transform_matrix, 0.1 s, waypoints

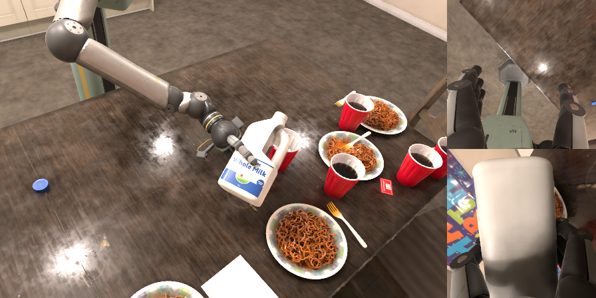R 637 -706 153, 74 -65 -17, 19 45 -87, 84, tips 0 -56 145, 23 47 147, 0 46 147, -23 47 147. L 481 -75 422, 0 0 -100, 0 -100 0, 126, tips 0 76 145, 23 -74 147, 0 -74 147, -23 -74 147. Camera 565 -1267 805, -1 68 -73, 99 13 10
right matrix: -0.642 0.188 0.744 0.637 -0.616 0.451 -0.646 -0.706 -0.457 -0.872 -0.174 0.153; gripper: 0.084; thumb: 0.000 -0.056 0.145; index: 0.023 0.047 0.147; middle: 0.000 0.046 0.147; ring: -0.023 0.047 0.147
left matrix: 1.000 -0.001 -0.002 0.481 -0.001 -1.000 0.003 -0.075 -0.002 -0.003 -1.000 0.422; gripper: 0.126; thumb: 0.000 0.076 0.145; index: 0.023 -0.074 0.147; middle: 0.000 -0.074 0.147; ring: -0.023 -0.074 0.147

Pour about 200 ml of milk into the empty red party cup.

right matrix: -0.579 0.233 0.782 0.593 -0.532 0.619 -0.578 -0.704 -0.618 -0.750 -0.234 0.164; gripper: 0.070; thumb: 0.000 -0.013 0.139; index: 0.023 0.021 0.144; middle: 0.000 0.020 0.144; ring: -0.023 0.020 0.144
left matrix: 1.000 0.000 0.000 0.480 0.000 -1.000 0.001 -0.074 0.000 -0.001 -1.000 0.422
